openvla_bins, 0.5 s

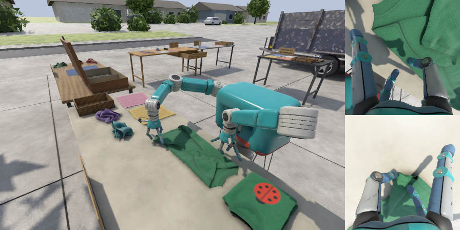R -108 132 1010, 1 88 48, 82 -28 50, 33, tips 0 -24 123, 91 0 113, 0 23 123, -94 0 111. L 282 191 873, 1 87 49, -82 29 -50, 26, tips 0 20 123, 92 0 112, 0 -20 123, -93 0 111. Base. Camera 640, -1 -87 -49

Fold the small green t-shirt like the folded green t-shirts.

128 137 133 128 128 128 72 128 128 128 128 128 128 128 128 128 128 128 128 128 128 128 128 128 128 53 128 128 128 128 128 128 128 128 128 128 128 128 128 128 128
